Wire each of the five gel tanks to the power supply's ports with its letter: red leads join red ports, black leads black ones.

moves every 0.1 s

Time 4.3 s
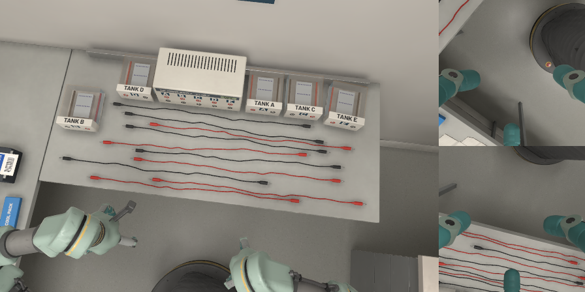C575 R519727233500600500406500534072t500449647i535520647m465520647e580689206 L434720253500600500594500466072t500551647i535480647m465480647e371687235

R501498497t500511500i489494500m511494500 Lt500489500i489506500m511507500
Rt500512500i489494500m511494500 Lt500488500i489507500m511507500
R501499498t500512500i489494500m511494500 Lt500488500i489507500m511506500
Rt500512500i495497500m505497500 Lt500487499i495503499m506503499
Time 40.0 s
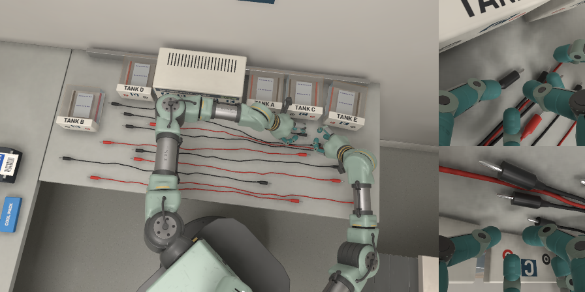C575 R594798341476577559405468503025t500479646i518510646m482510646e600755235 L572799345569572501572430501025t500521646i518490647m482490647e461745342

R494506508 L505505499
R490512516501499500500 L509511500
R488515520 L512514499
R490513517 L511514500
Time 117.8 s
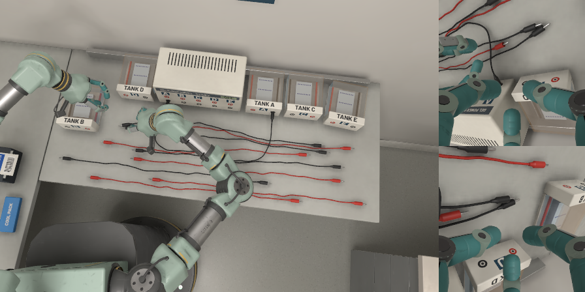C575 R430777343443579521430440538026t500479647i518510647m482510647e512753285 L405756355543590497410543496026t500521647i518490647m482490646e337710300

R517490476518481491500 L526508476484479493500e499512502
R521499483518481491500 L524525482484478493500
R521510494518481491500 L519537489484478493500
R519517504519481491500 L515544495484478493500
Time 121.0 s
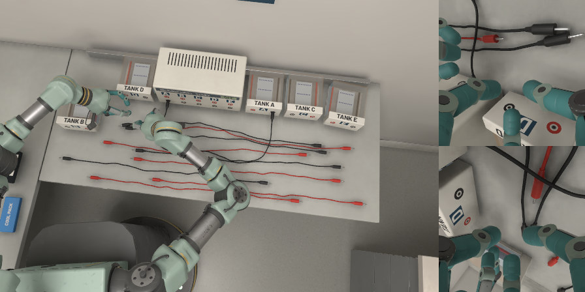C575 R433788349453577543460524412026t500479647i518510647m482510647e510766279 L413788362561579504424559474026t500521647i518490647m482490646e337737301

R488489497515481488500 L490489511518515503500e503496502
R488490497514481488500 L491489511517515503500
R490491497514481488500 L491490510518515503500
R491492498514481488500 L492491509518515503500
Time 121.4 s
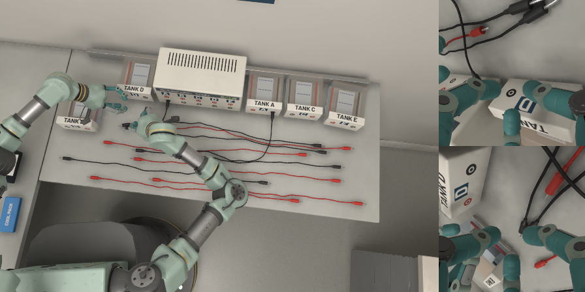C575 R430785349453576545482541411026t500479647i518510647m482510647e509766281 L410786366559580509420559498026t500521647i518490647m482490646e337736301

R492493498514481488500 L493492507518516503500
R493493498513482489500 L494493506517515503500
R494495498510486492500 L495495503512511502500
R496496499 L497496501
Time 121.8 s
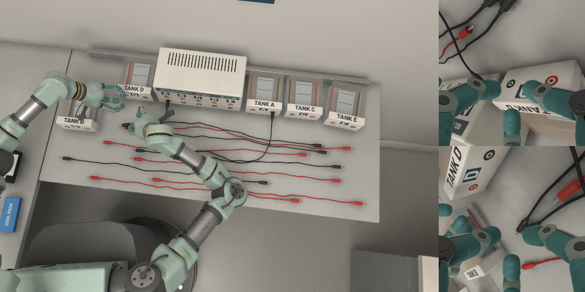C575 R428784349453575546502553415026t500479647i518510647m482510647e508765282 L409784368558580514419556519026t500521647i518490647m482490646e335736301

hold
R499498499
L499498498501500500500
hold
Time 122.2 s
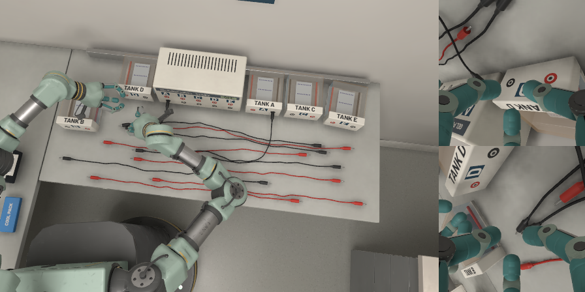C575 R428784349453575546504555416026t500479647i518510647m482510647e508765282 L409784369558580514419555521026t500521647i518490647m482490646e335736301

hold
hold
hold
B499495503
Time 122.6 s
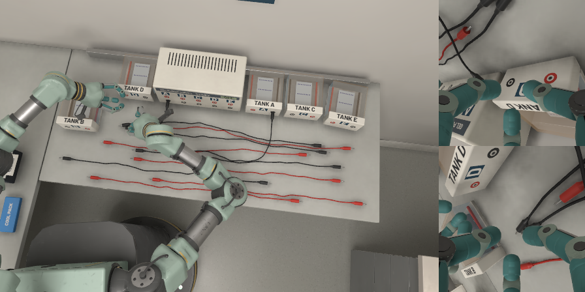C575 R428784349453575546504554416026t500479647i518510647m482510647e508765282 L408784369558580515419555521026t500521647i518490647m482490646e334736301

B496487509
B492478517
B489469524
B487459530
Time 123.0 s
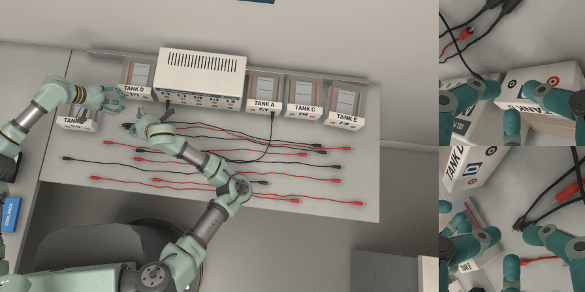C575 R430784347451575544509554417026t500479647i518510647m482510647e513765284 L409784366558580518418555517026t500521647i518490647m482490646e338736296

B485451535
B483445540
B482440544
B481435547
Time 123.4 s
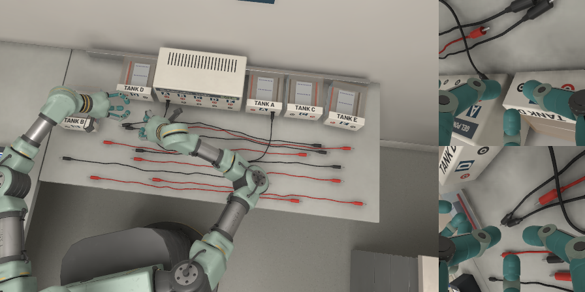C575 R436784345447575539517554418026t500479647i518510647m482510647e525765291 L414784362555580523417555508026t500521647i518490647m482490646e351736284

B480432549
L501499499 B479431551
B479430552
B480431551
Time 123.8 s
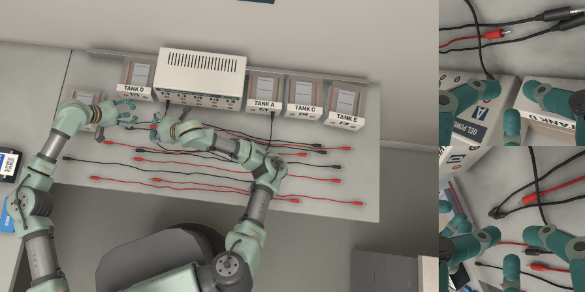C575 R445784343442575531528555421026t500479647i518510647m482510647e540765302 L420784356551580531416555496026t500521647i518490647m482490646e369736270

B481433548
B481438545
B482443542
B484449538
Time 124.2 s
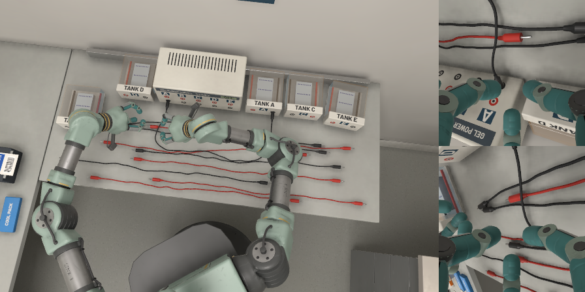C575 R454784342438575522539554426026t500479647i518510647m482510647e553765314 L428784351546580538418555484026t500521647i518490647m482490646e387736260

B487456532
B489465526
B492474520
B494483513
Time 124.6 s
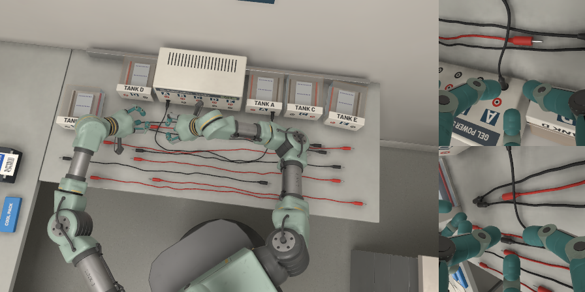C575 R457784342436575517545554429026t500479647i518510647m482510647e559765322 L431784350543580541419555479026t500521647i518490647m482490646e398736255

B497492506
hold
hold
hold
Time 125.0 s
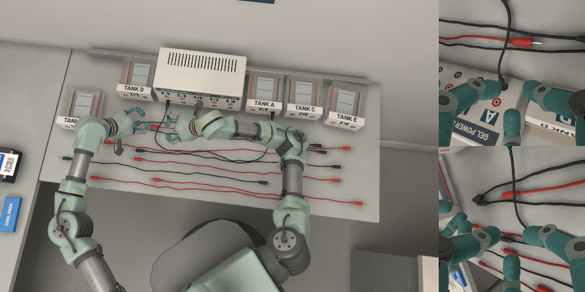C575 R457784341436575517545555429026t500479647i518510647m482510647e560765323 L430784349543580541419555478026t500521647i518490647m482490646e400736254

hold
hold
hold
hold
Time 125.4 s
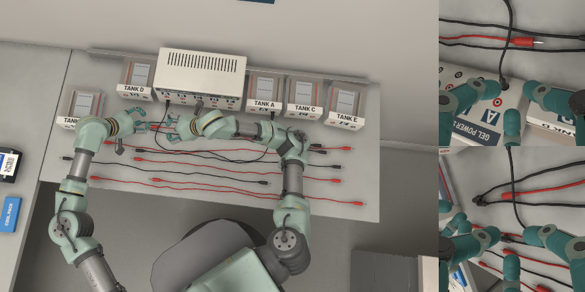C575 R458784342436575517545554429026t500479647i518510647m482510647e560765323 L431784349543580541419555478026t500521647i518490647m482490646e400736254

hold
R495502502505495499500 L496502499504504503500
R491505507510490498500 L493505501507508506500
R486510512514486498500 L489509502511512509500
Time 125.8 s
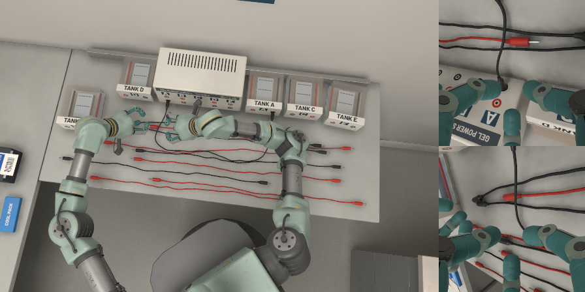C575 R456785343436575518549558435026t500479647i518510647m482510647e559766323 L430785350542580542417553484026t500521647i518490647m482490646e400737254

R482513515516484497500 L486512504512513510500
R480516516516483497500 L484514504513514510500
R479517516517483497500 L484516504513514510500
R479518515517482497500 L487518504513514511500
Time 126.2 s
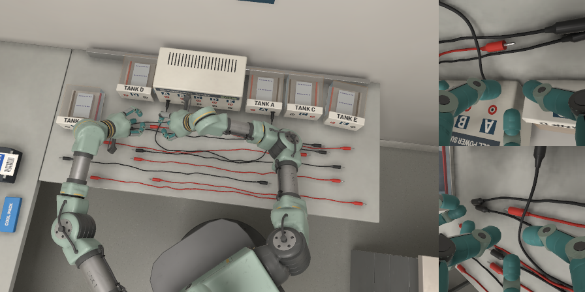C575 R451789347435574518559564452026t500479647i518510647m482510647e554768322 L426789351541579546411546500026t500521647i518490647m482490646e400741253

R481520514517483497500 L489519505513513511500
R484521512515484497500 L494520504511512510500
R487522508513487498500 L497519504510510508500
R491516505509491499500 L500515502507507505500
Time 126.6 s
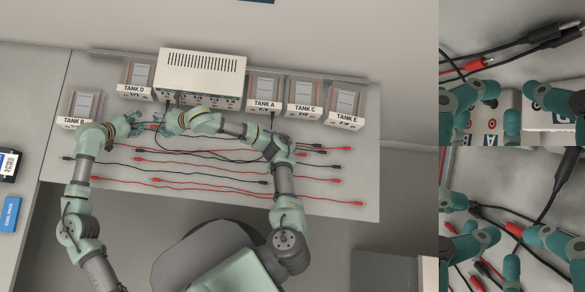C575 R445796352434573519568569476026t500479647i518510647m482510647e550771321 L423796354539577551408534519026t500521647i518490647m482490646e401746253

L500508500504504503500
hold
hold
hold
hold
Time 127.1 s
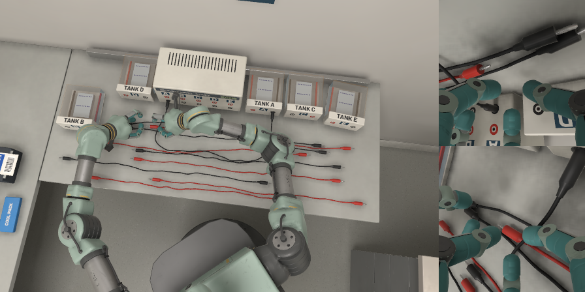C575 R444798352433572519569570480026t500479647i518510647m482510647e549773321 L423797354539577551408532522026t500521647i518490647m482490646e401748253

R497504497500497500500 L504503499500497500500
R493510497501494500500 L508508500500495500500
R491514496501492500500 L511512501500492500500
R490514497501492500500 L511513501500492500500
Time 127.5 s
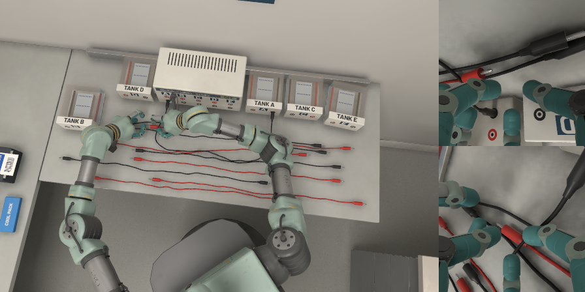C575 R443801352432572517570570483026t500479647i518510647m482510647e548773320 L424800354537577553407532518026t500521647i518490647m482490646e402749252

R491512498500494500500 L508512501
R491510498 L505511500
R492507499500498500500 L502509499
R493506499t500505500i495498500m504498500 L501507498
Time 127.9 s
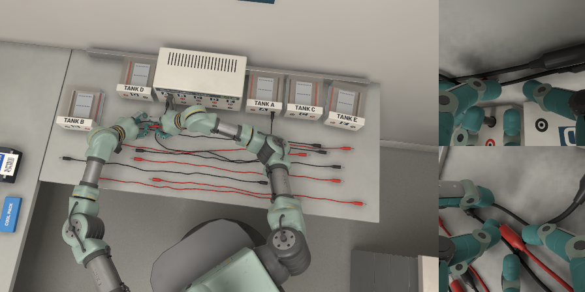C575 R440804352432572513571570487026t500479647i519509647m482510647e546774320 L426803355534577554406532513025t500521647i517490647m482490646e403751252

R494506499
R496506498t500506500i494499500m505498500
R497506498t500506500i498502499m505499500
R498506498t500506500m506499500 Li502500501
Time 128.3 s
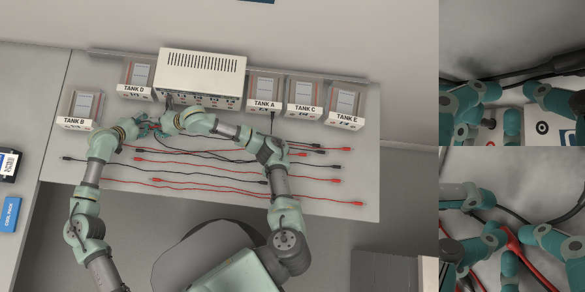C575 R439805352432572513571570487014t500487647i517506647m486505646e545775319 L426804355534577554406532513024t500521647i516490646m482490646e403752253

Rt500506500 Li503500501
Rt500502499m505500500
R499504499t500504498i496501499m505500498 Li504500501
Rt500507496i491498497m509498496
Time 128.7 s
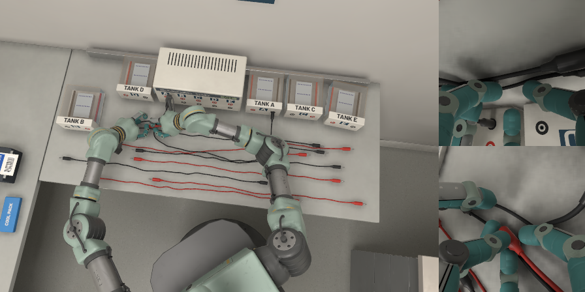C575 R439805352431572513570570488010t500490647i516507646m488503646e544775319 L426804355534577554406532513024t500521647i516490646m482490646e403752253

Ri490498497m510498496 Li505500501
Ri494498498m508499497 Li505500502
Ri494498498m508498497 Li506500502
Rt500507497i493497497m509498496
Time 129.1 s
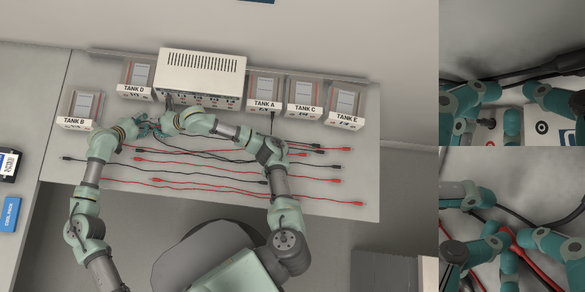C575 R439805351431571513570570487007t500491646i513506645m489503646e544775319 L426804355534577554406532513024t500521647i516490646m482490646e403752253

R500500500500501499500t500508496i492497496m510497495 L498499498i506500502
R500486499502505499500t500509496i491496496m512496494e496499501 L487491495i507500502
R500469497504510498500i490495495e495493504 L473482491e486489493
R500453494507516498500t500510495i489495494m513495493e492488507 L460474483i506500502e474485485
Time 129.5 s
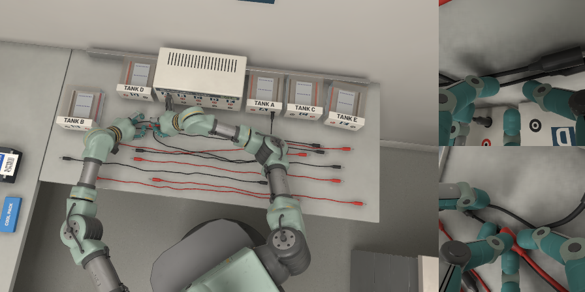C575 R439803352433572516571569486006t500493646i513507645m490504646e544775319 L424803354534577554406532513027t500521647i521490647m482490646e401751252

R500441491509520498500i489494494m514494492e487483509 L453468474i498500500
R501438489511523498500t500508496i490495495m512495494 L451468466i496500499
R500437488511525498500t500507496i491495495m511495494 L452469462
R500438489512526498500t500508495i490494494m513494493 L456473462
